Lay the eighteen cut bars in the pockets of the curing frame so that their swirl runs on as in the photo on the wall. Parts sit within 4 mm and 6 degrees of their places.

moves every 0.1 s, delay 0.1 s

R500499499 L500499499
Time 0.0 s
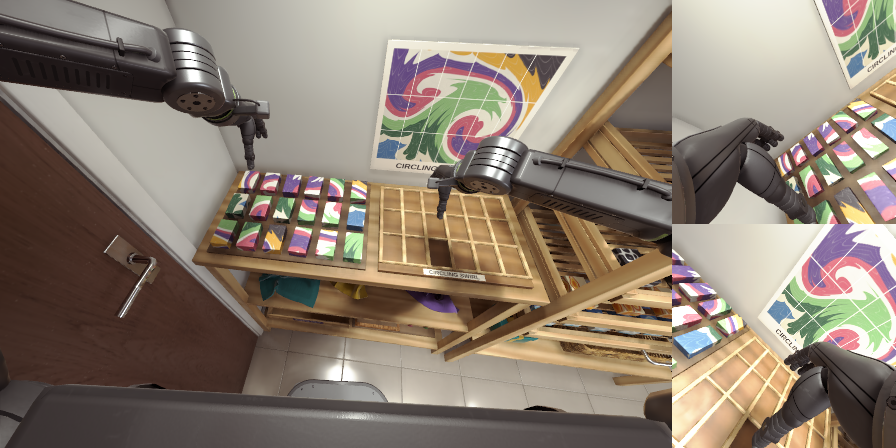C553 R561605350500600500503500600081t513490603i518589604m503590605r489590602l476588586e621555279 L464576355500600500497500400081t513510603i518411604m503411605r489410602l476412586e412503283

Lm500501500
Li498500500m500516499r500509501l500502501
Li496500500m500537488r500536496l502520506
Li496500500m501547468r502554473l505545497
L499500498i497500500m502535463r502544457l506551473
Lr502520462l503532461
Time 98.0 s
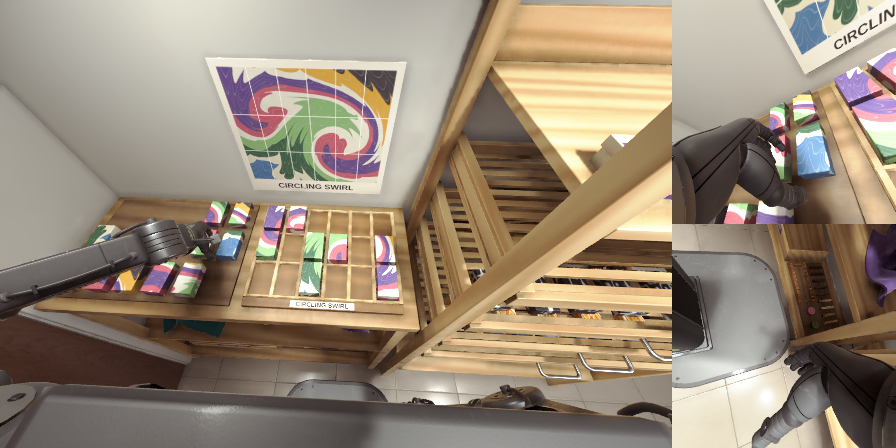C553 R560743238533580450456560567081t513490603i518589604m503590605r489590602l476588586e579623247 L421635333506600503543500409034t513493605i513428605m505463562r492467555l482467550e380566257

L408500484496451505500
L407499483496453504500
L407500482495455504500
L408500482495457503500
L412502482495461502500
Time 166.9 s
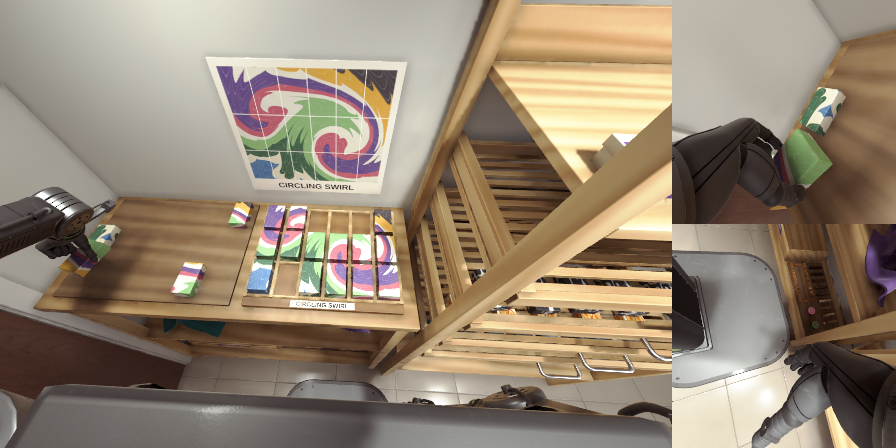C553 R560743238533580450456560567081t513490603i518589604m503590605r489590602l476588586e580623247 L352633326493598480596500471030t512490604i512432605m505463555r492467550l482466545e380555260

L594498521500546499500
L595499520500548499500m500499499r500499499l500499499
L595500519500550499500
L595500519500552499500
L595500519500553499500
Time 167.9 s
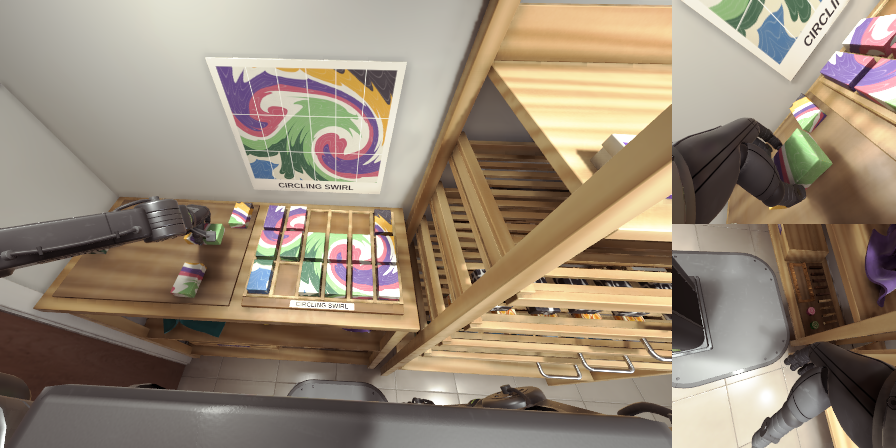C553 R560743238533580450456560567081t513490603i518589604m503590605r489590602l476588586e580623246 L421633344478598501494500400031t512490604i512432605m505462553r492465547l482465543e383555268

L593499519500555499500e529497548
L593499519500554499500e536492553
L593499519500553499500e545485558
L592499519500552499500e554483560
L591498520500550499500e560489556
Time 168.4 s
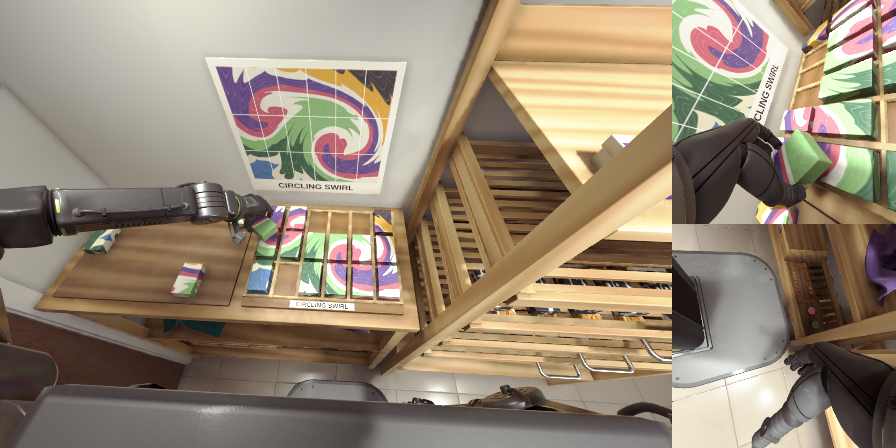C553 R560743238533580450456560567081t513490603i518589604m503590605r489590602l476588586e579623246 L456633352484598514430499429031t512490604i512432605m505462553r492465547l482465543e394554287

L591498522501547499500e565500551
L592498522501544499500e566517543
L592501521501541498500e567533535
L585508518501536498500e569543528
L575518515500530497500e568548519
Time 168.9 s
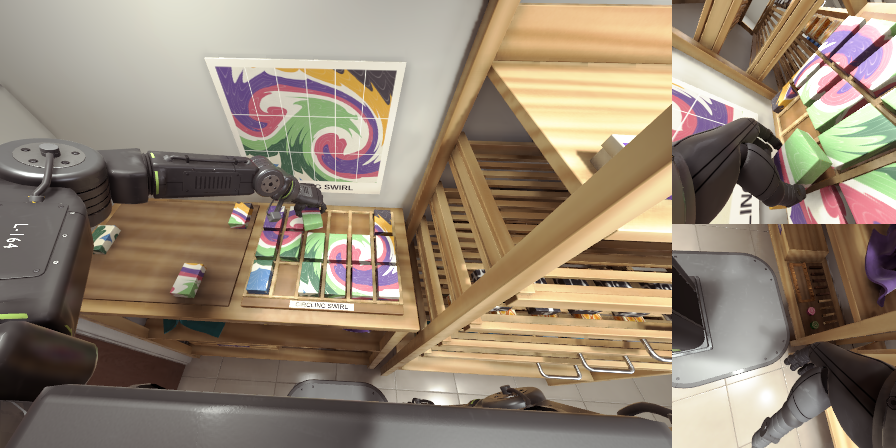C553 R560743238533580450456560567081t513490603i518589604m503590605r489590602l476588586e579623246 L490633361493598520402497481031t512490604i512432605m505462553r492465547l482465543e417555306

L552528509500520497500e554543510
L531533503500511498500
L513527500
hold
hold
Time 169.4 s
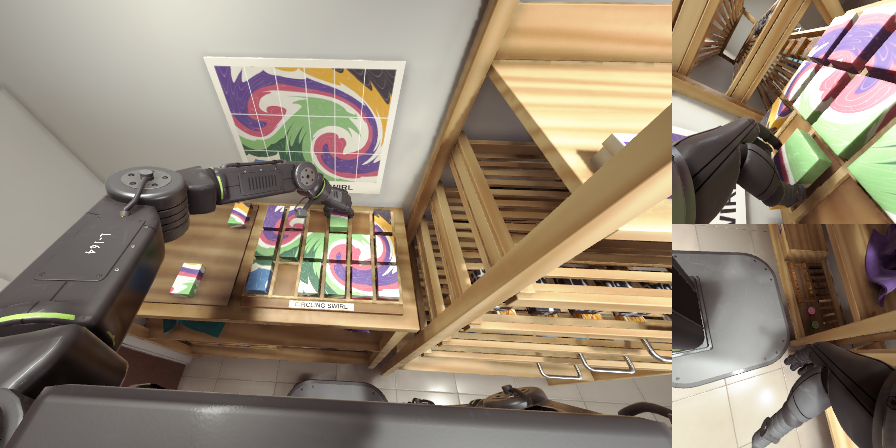C553 R560743238533580450456560567081t513490603i518589604m503590605r489590602l476588586e579623246 L506643365500598520400499503031t512490604i512432605m505462553r492465547l482465543e435569311

hold
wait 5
L499499498
hold
hold
hold
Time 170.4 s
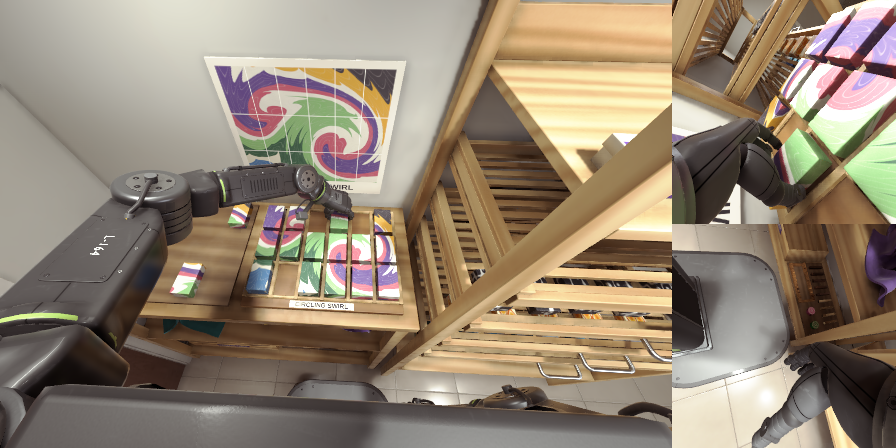C553 R560743238533580450456560567081t513490603i518589604m503590605r489590602l476588586e580623246 L506644365500598521400500503031t512490604i512432605m505462553r492465547l482465543e436571310

hold
L499499499499501500500t500484498r499499499
L499500499
L499502499
L500504499
L500505499
L500506499
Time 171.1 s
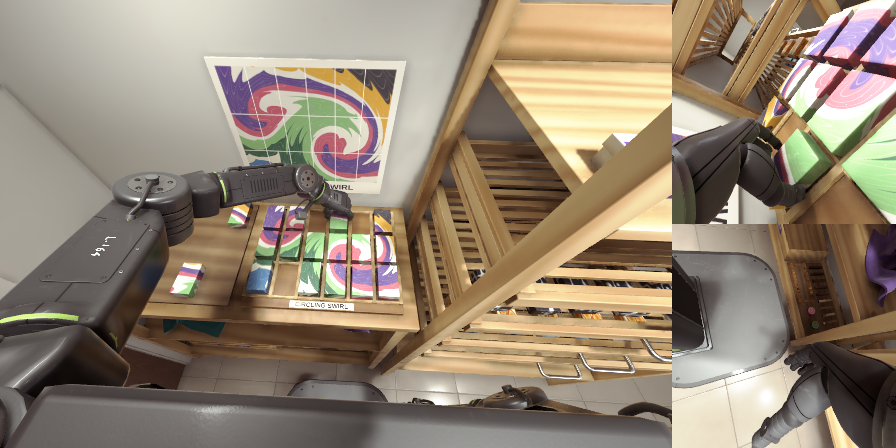C553 R560743238533580450456560567081t513490603i518589604m503590605r489590602l476588586e580623246 L506645365500598520400500504031t512490604i512432605m505462553r491464547l482465543e436572310

hold
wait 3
Lt500490499i501510499
Lt500498500i500502500
Lt500501500i500499500
Lt500501500i500498500
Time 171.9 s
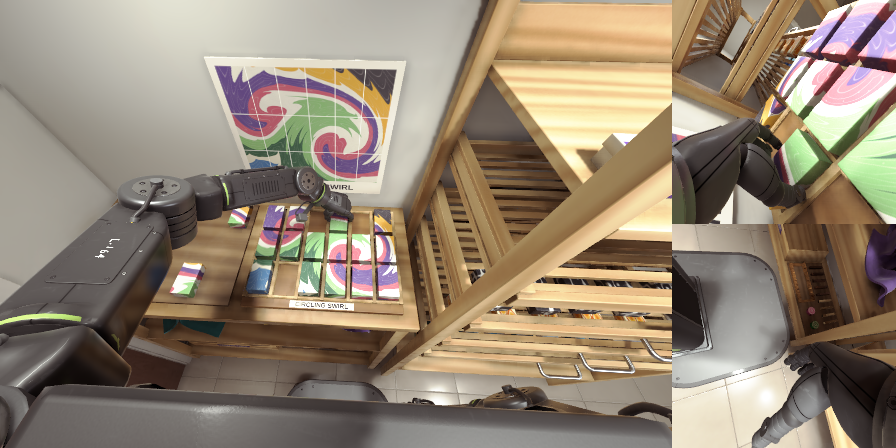C553 R560743238533580450456560567081t513490603i518589604m503590605r489590602l476588586e580623246 L506647365500598520400500504033t512492604i512430605m505462553r491464547l482465543e437573310

Lt500502500i500498500
L500500499
L498494498
L496480498499499500500m500501503r500501503l500502502
L484468498499494500500m500501506l500501503
L463464496497486500500t501500500m500501506l501502504e459467496
L440470494496476499500i501501500m500500504r500500502l501501503e444462489
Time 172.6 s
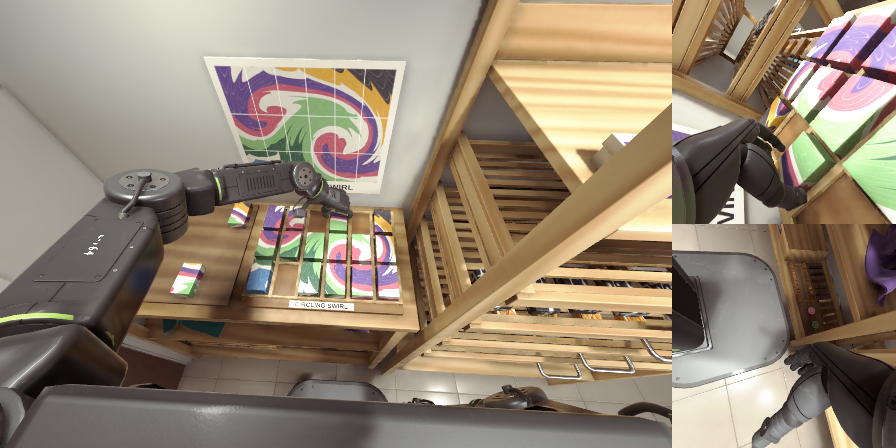C553 R559743238533580450456560567081t513490603i518589604m503590605r489590602l476588586e579623246 L504641365500598519400499501035t512493604i512428605m505463557r491465549l481466545e434570310

L422481493495467499500m500500503l501501503e437462481
L412490492494460498500t500499500r500500502e439463476
L408496491493456497500m500500502e443466472
Re500500501 L407498491493452497500r500500502l500500502e445475466
L407499491494449496500e447486460
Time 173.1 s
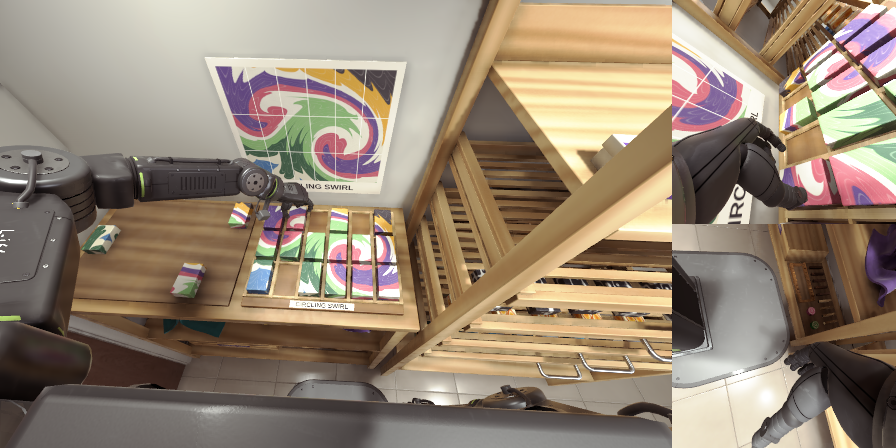C553 R560743238533580450456560567081t513490603i518589604m503590605r489590602l476588586e579623246 L473635362495599511410500456034t513493604i513429605m505463562r491465552l482467549e412555303

L408499491495447496500r500500502e450497456
L407499491496446495500
L408499492497445495500
L408499492498444495500r500501501
L409499492499444495500
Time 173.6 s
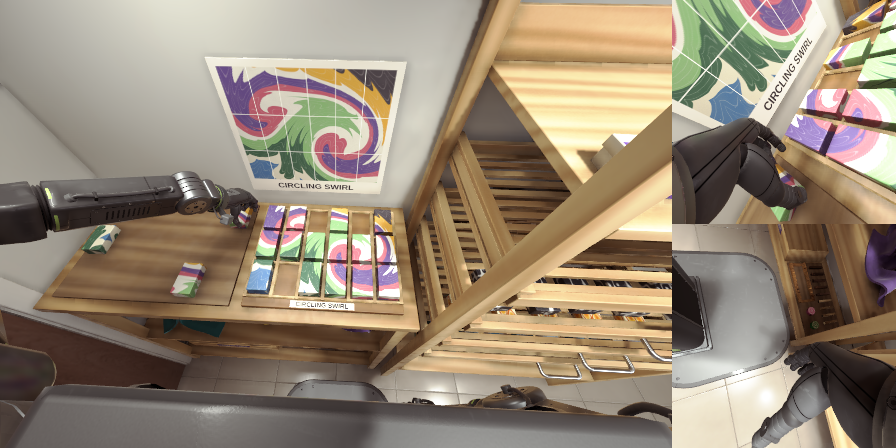C553 R560743238533580450456560567081t513490603i518589604m503590605r489590602l476588586e580623246 L438635358497600501460500409034t513493604i513429605m505463562r491465554l482467550e393553286

L409499491500444495500
L409499491501444495500e482502467
L408499491501444495500e487500474
L408498491502444495500e490498479
L407499490503444495500e493499484
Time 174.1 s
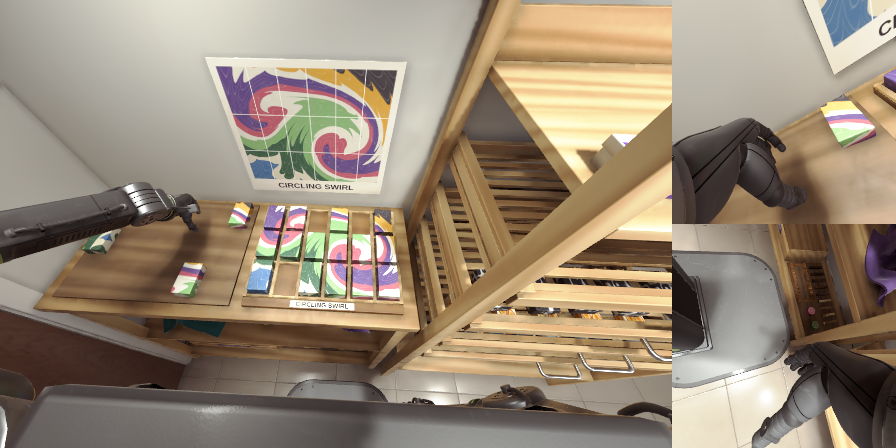C553 R560743238533580450456560567081t513490603i518589604m503590605r489590602l476588586e580623247 L403635355505600501532500405034t513493604i513429605m505463562r491466555l482467550e384556271

L406499489504445496500
L406499489505446496500
L406499489505448497500
L406499489505450498500
L409500489505454498500
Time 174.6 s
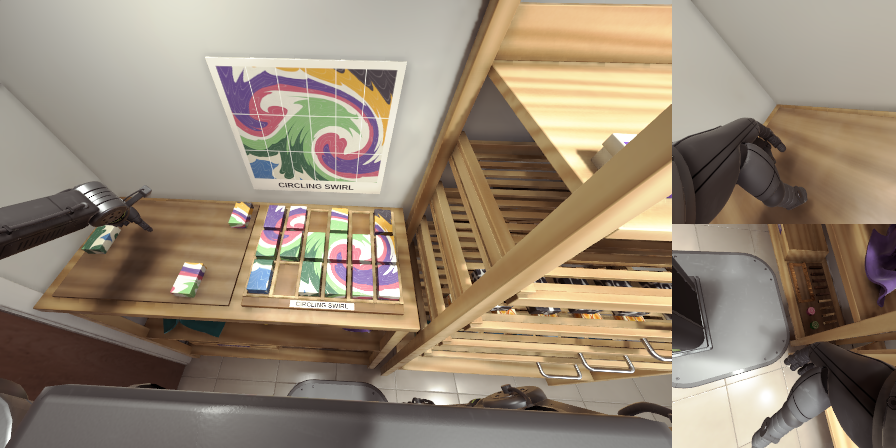C553 R560743238533580450456560567081t513490603i518589604m503590605r489590602l476588586e580623247 L367635351507599511586500449034t513493604i513429605m505463562r491466555l482467550e382556266

L415503489505459499500
L427508491505467500500
L445516493504475500500e519517528
L463519495503484501500
L481515497502491501500
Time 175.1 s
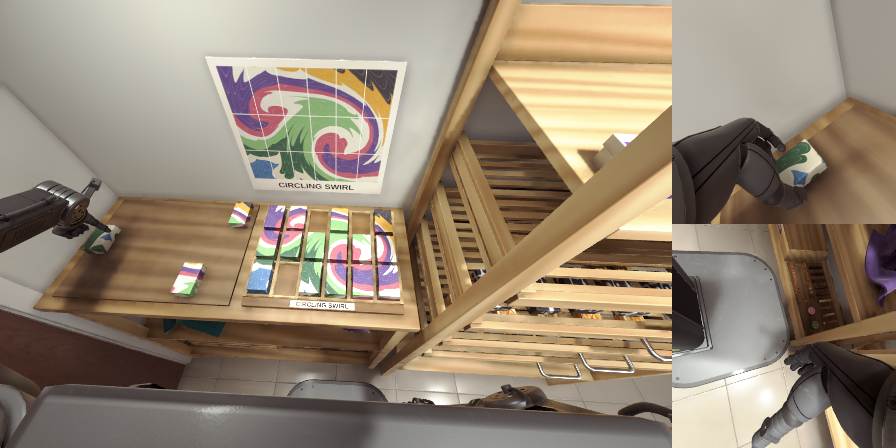C553 R560743238533580450456560567081t513490603i518589604m503590605r489590602l476588586e580623247 L337638347502598519600499494034t513492604i513429605m505463562r491466555l482467550e386561273

L492507499
hold
hold
hold
hold
L501499499
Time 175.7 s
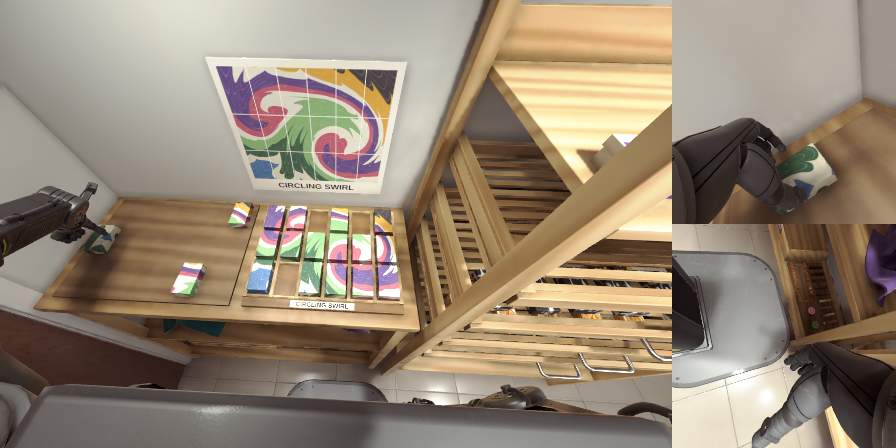C553 R560743238533580450456560567081t513490603i518589604m503590605r489590602l476588586e580623246 L334641347500598521600500500034t513493604i513429605m505463562r491466555l482467550e389564278

hold
L502499499
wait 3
L501505499t500505500i500495500
L501512500
L502517500t500504500
L502518500
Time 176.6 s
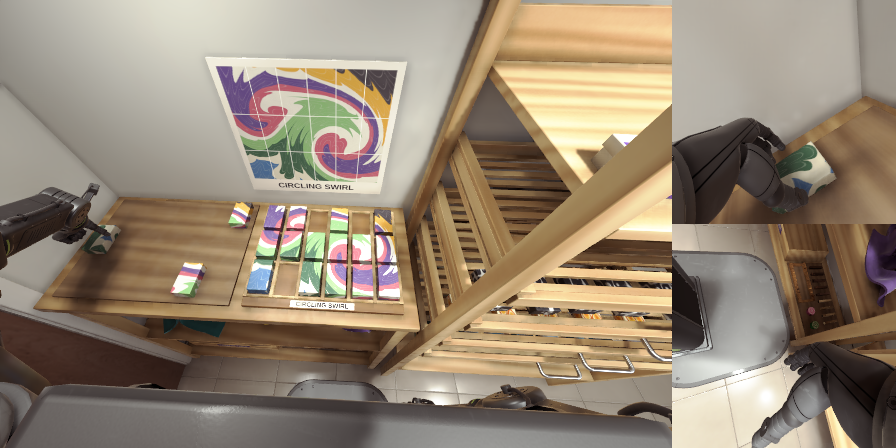C553 R560743238533580450456560567081t513490603i518589604m503590605r489590602l476588586e580623247 L334643347500598521600500500039t512496605i513425605m505463562r491466555l482467550e390565278

L502513499
hold
L501502498
hold
hold
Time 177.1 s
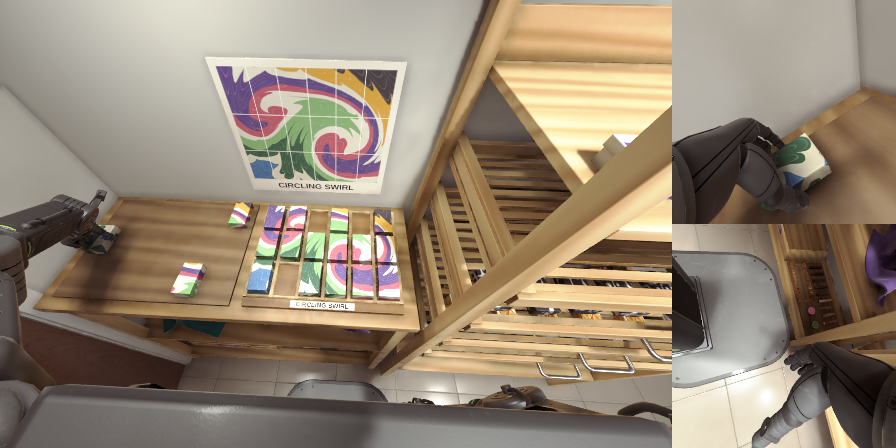C553 R560743238533580450456560567081t513490603i518589604m503590605r489590602l476588586e580623246 L334648347500598521600500500041t512497605i513424605m505463562r491466555l482467550e392569280

hold
Lt500495500i500505500
hold
Li500505500
Lt500496500i500505500
Li500505500
Lt500497500i499500500
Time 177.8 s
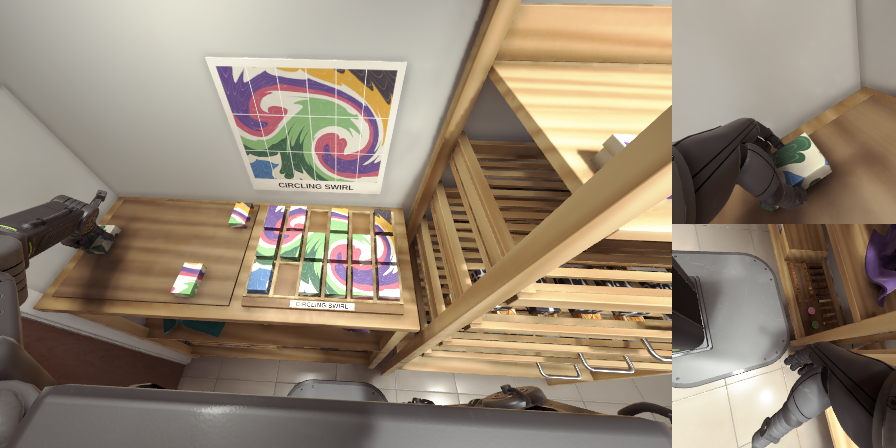C553 R560743238533580450456560567081t513490603i518589604m503590605r489590602l476588586e580623246 L334648347500598521600500500033t512492605i513430605m505463562r491466555l482467550e392569281

Lt500496500i500504500
Lt501490499i501510499m500500498r500500498l501500498
Lt501486499i502516498m500500497
Lr500500497
L501490499t501484498i501517498m500500497l501500498
L501475499r500500498
L510461498500505500500m500500497r500500498l500500498
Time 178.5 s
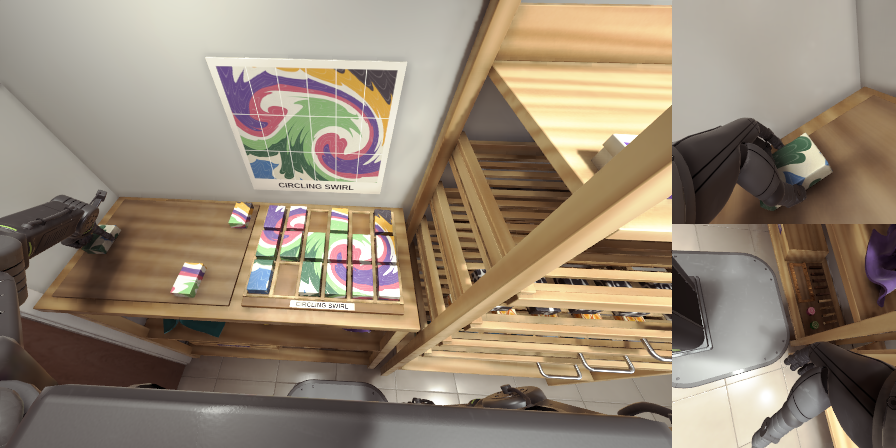C553 R560743238533580450456560567081t513490603i518589604m503590605r489590602l476588586e580623246 L334648347500598520600500500030t512491605i513432605m505463559r491466552l482467548e392569280

L527453495500513500500r500500498l500500498
L549458492500525500500
L569471489500536500500m500500498r500499498l500499498
L580484488501545500500
L585492488500551499500
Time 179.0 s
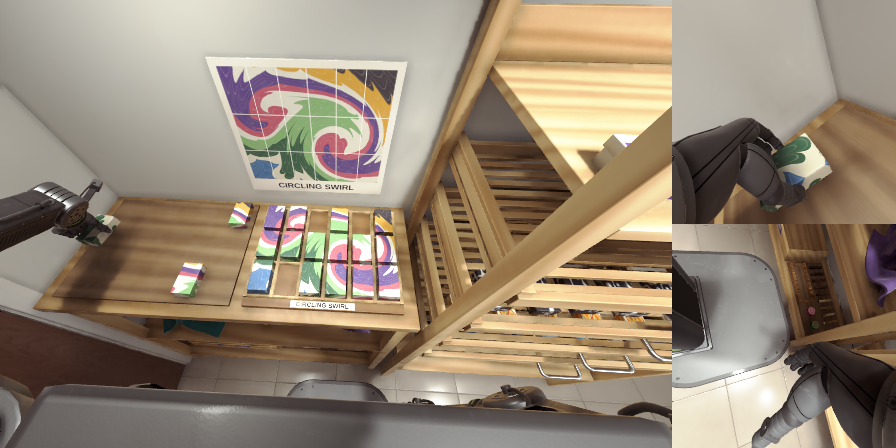C553 R560743238533580450456560567081t513490603i518589604m503590605r489590602l476588586e580623246 L345634346503598520598501480030t512490605i512432605m505463555r492466550l482467545e382557266

L584496488500554499500m500499498r500499498l500499499
L581498488500555499500
L578499487500555499500
L576499487500555499500
L574499486500555499500
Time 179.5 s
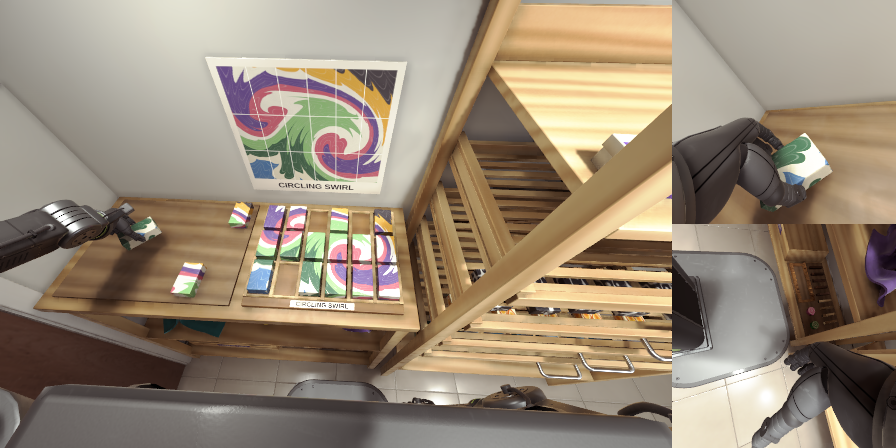C553 R560743238533580450456560567081t513490603i518589604m503590605r489590602l476588586e580623247 L376633342515598513563500422031t512490605i512432605m505462553r492465547l482465543e378554252

L573498487500555499500
L572498486500555499500
L572498486500555499500
L573499485501555498500e503502519
L573499484501556498500e506502526
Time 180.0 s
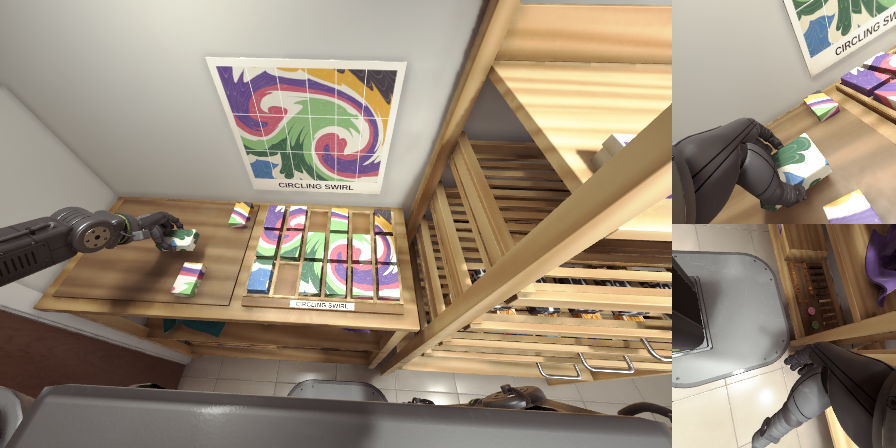C553 R560743238533580450456560567081t513490603i518589604m503590605r489590602l476588586e580623247 L404633337519598498496499400031t512490605i512432605m505462553r492465547l482465543e378554251

L575498483501556498500
L576498481500556499500
L579498479500555499500
L582498477500555499500
L585499475500554499500e525509553
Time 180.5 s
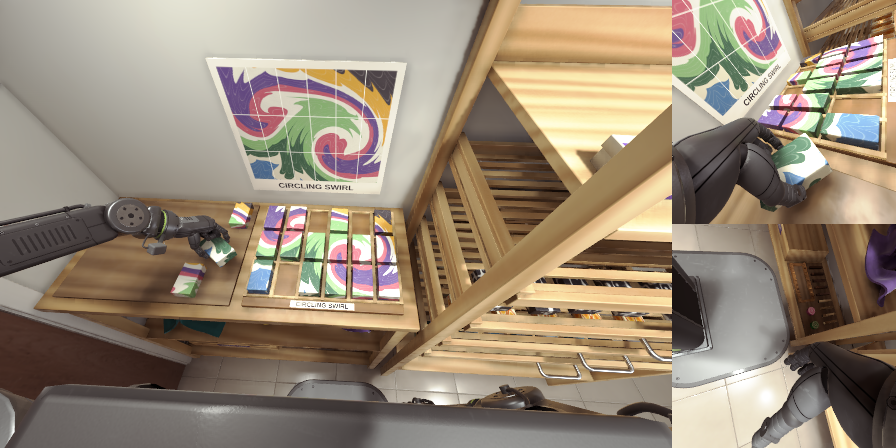C553 R560743238533580450456560567081t513490603i518589604m503590605r489590602l476588586e579623246 L432633331514598485430499428031t512490605i512432605m505462553r492465547l482465543e381556263

L587499474500554499500e532509558
L584504473499549499500e538511559
L576514475499542499500e542514556
L559524480499530499500t500484498r500499499l500499499e538520543
L537532486500518499500e530522529
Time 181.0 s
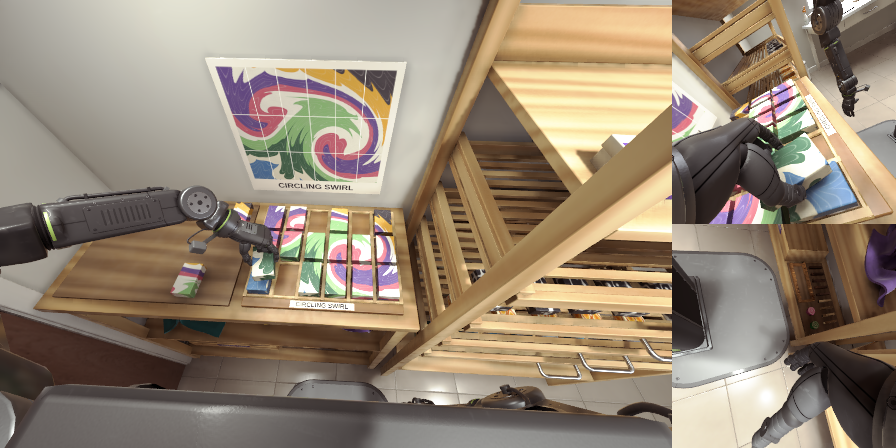C553 R560743238533580450456560567081t513490603i518589604m503590605r489590602l476588586e579623246 L463634322502598479401499488031t512490605i512432605m505462553r492465547l482465543e392560284

L518530492
L507521496
L502510498
hold
hold
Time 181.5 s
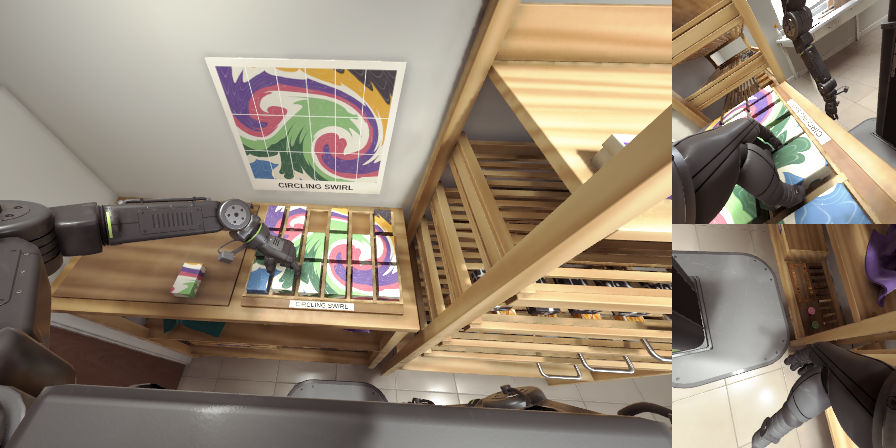C553 R560743238533580450456560567081t513490603i518589604m503590605r489590602l476588586e579623246 L472644319499598479400500504031t512490605i512432605m505462553r492464546l481464542e399566291

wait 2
L500500499
L500501499
L501503499
L501504499
L501506499
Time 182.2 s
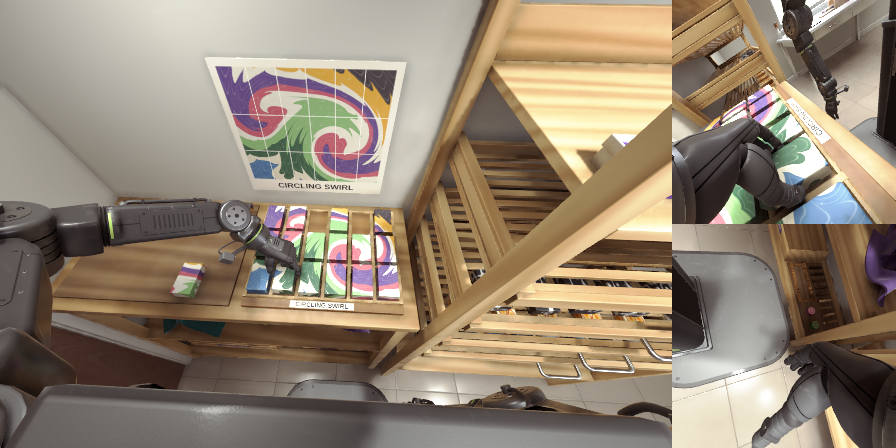C553 R560743238533580450456560567081t513490603i518589604m503590605r489590602l476588586e579623246 L472645319499598479400500504031t512490605i512432605m505462553r492464546l481464542e399566291

L500506499
L500505498
hold
hold
L501500499
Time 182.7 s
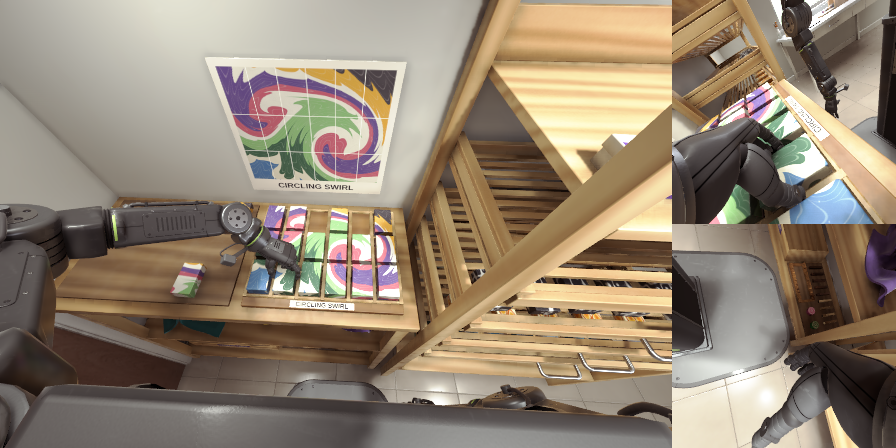C553 R560743238533580450456560567081t513490603i518589604m503590605r489590602l476588586e579623246 L472647319500598479400500504031t512491605i512432606m505462553r492464546l481464542e400568291

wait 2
Lt500489499i501511499
Lt500497500i500503500
Lt500501500i500499500
Lt500501500i500499500
Lt500502500i500498500
hold
L500497499i500498500
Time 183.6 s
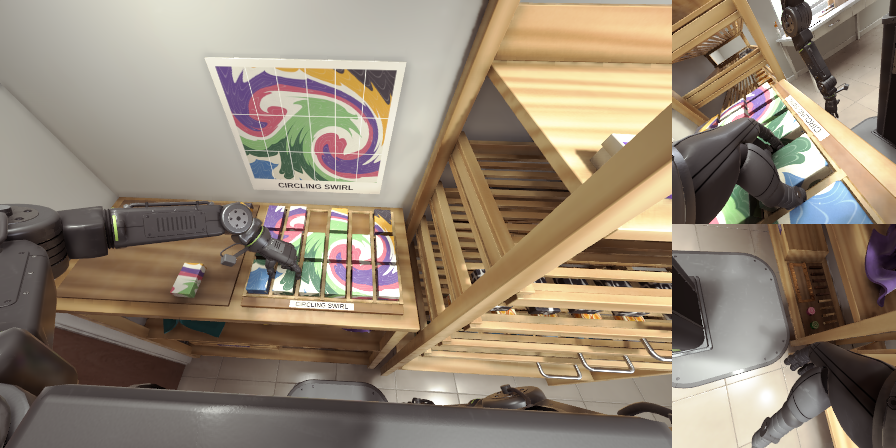C553 R560743238533580450456560567081t513490603i518589604m503590605r489590602l476588586e579623246 L472647319499598479400500504034t512493605i512431606m505462553r492464546l481464542e400568291

L499485499t500501500
L493472499501499500500i500498500
L475465498503500500500m500500501r500501501l500501501
L455468498506500500500t500499500m500501504l501502502e468478468
L436478497508501500500t501499500m500500505r500502505l501503503e463479457
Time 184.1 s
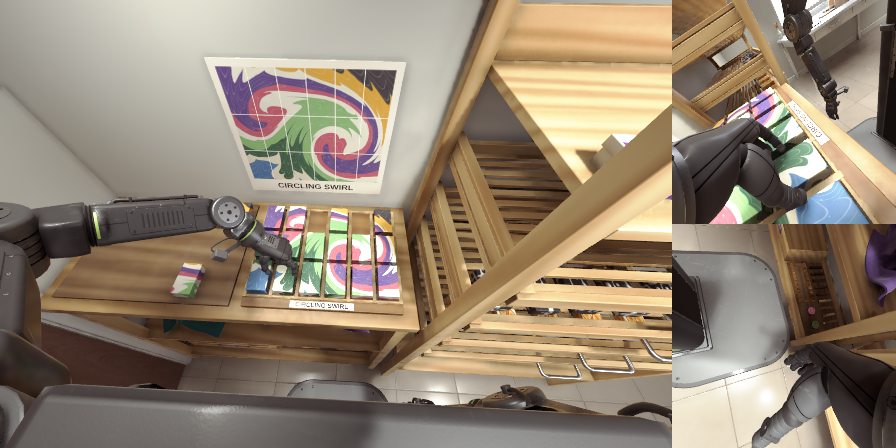C553 R560743238533580450456560567081t513490603i518589604m503590605r489590602l476588586e579623246 L468639319499598481400500503036t512494605i512429606m505462553r492465547l481465543e397564289

L424488497509501500500m500500505r500501504l500501503
L418495496510502500500m500500505l500500503
L416498497510502500500m500501504r500500502l500500502
L415499496511502500500m500501503
L417500496510502500500r500500502l500500501
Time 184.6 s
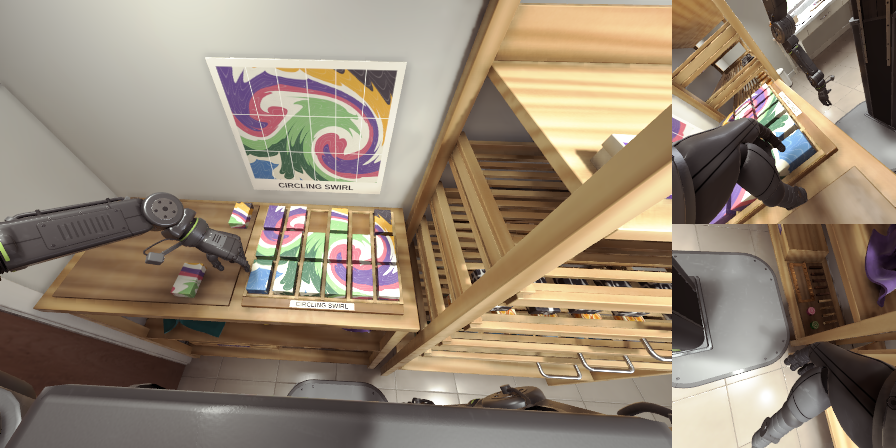C553 R560743238533580450456560567081t513490603i518589604m503590605r489590602l476588586e579623247 L439635318500600494400500505034t512493605i512429606m505463561r492466552l482467547e384559271

L423503496510501500500m500500501l500500501
L432508497508501500500r500500502l501500501
L449515498506501500500l501500501
L465519498504501500500r500500502l500500501
L481516499l500500501
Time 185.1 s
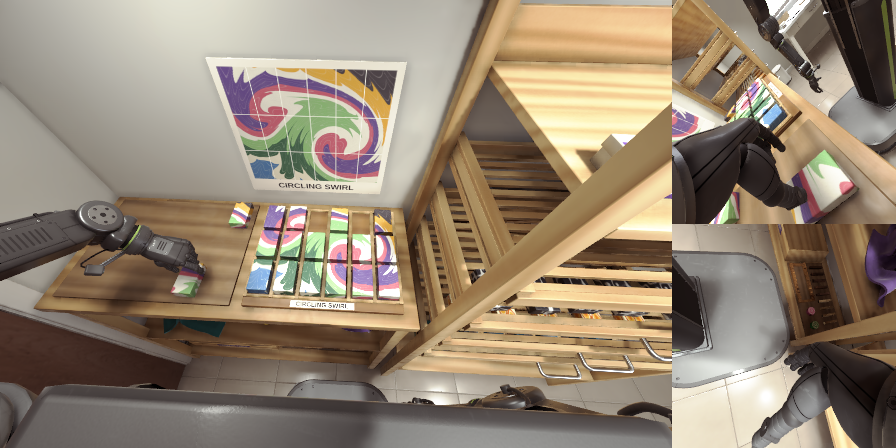C553 R560743239533580450456560567081t513490603i518589604m503590605r489590602l476588586e580623247 L413638318501600505400500507034t512493605i512429606m505464562r492466554l482467549e379557258

L492510499502500501500l500500501
hold
hold
hold
hold
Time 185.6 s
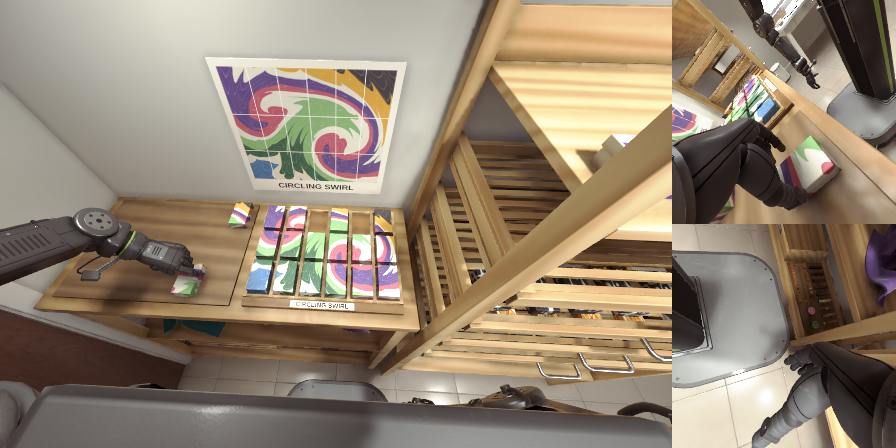C553 R560743238533580450456560567081t513490603i518589604m503590605r489590602l476588586e579623247 L409642318500600507400500507034t512493605i512429606m505464562r492466555l482467550e379558258

L501505498500499500500t500504500i500496500
L501511498
L501516498
L500517498
L500513498
hold
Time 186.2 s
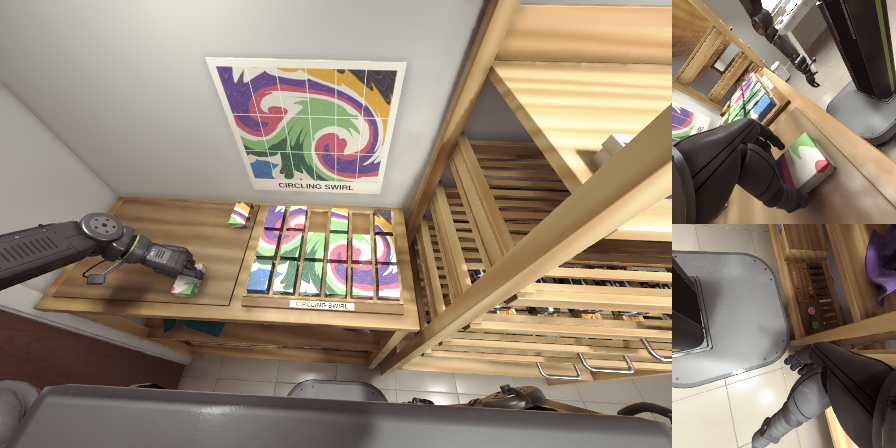C553 R560743238533580450456560567081t513490603i518589604m503590605r489590602l476588586e579623247 L409646317500600507400500506040t512496605i512425606m505464562r492466555l482467550e380559259

L501503499500500500500
hold
hold
hold
Lt500498500i500501500
